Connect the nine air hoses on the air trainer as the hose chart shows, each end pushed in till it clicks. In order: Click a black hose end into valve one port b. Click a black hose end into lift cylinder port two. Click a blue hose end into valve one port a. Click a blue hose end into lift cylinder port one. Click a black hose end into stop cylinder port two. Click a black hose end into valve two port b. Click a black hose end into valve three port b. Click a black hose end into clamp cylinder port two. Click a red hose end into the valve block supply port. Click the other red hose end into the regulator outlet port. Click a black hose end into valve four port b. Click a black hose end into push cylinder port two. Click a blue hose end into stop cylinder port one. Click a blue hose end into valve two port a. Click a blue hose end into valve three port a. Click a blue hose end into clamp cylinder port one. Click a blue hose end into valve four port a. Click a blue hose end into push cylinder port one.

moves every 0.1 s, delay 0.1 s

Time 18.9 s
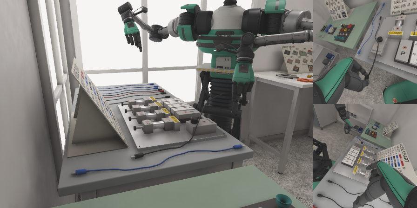C518 R479517539522596517525511404072t515488623i515605624m506544575r490540566l479539560e496495621 L577556459498596527533475591000t513464624i516441627m506455563r490457556l478458551e670494449

R521523456495491495500 L471494515506509516500
R521524457495492495500 L471495515506509516500
R521524457494492496500e478493478 L470496514505510516500
R521525457492493497500e479495475 L470497514505510516500
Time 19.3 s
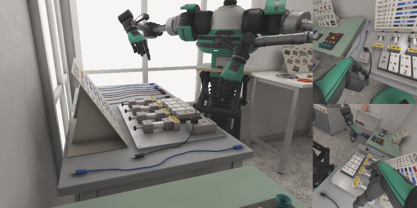C518 R489527521527595515539504408072t515488623i515605624m506544575r490540566l479539560e486491611 L564554466480591536551478583000t512464624i516441627m506455563r490457556l478458551e669496449

R521526458491495498500 L470498514505509516500
R521527459490496498500 L470499513505509517500
R522528460488497499500 L470501513505509517500
R522529461485499501500 L471504513505509516500
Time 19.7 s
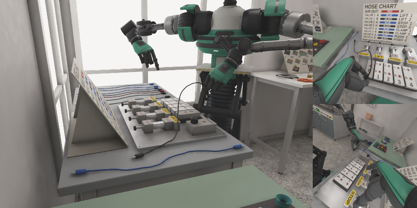C518 R498538503530595507546492412072t515488623i515605624m506544575r490540566l479539560e478487600 L551553471466582545566486574000t512464624i516441627m506455563r490457556l478458551e666502449

R522529463483501503500 L472507512505509516500
R521529467480504505500 L474512511505509516500
R520527471478506507500 L477517510504508514500
R514520480479507508500 L484520507503505509500
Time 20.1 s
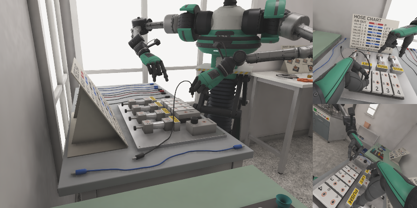C518 R507550487525596484545474415072t515488623i515605624m506544575r490540566l479539560e474486593 L539556477456570556577497564000t512464624i516441627m506455563r490457556l478458551e661509450

R509512489483506508500 L490520505
R504506496488505506500 L496516503
R502502499492504504500 L499512501t503486496i503517494
L500507500t502491498i502513496
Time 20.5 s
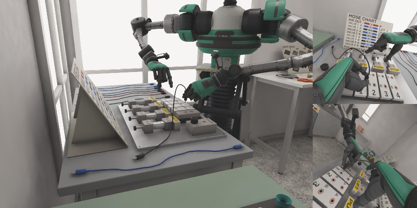C518 R510555482514592463542461418072t515488623i515605624m506544575r490540566l479539560e475487594 L535563479454567559579500562000t512464624i516441627m506455563r490457556l478458551e658513451

R500500499498501501500 L500504500
Lt502488496i501512496
Lt502488496m500500501
hold
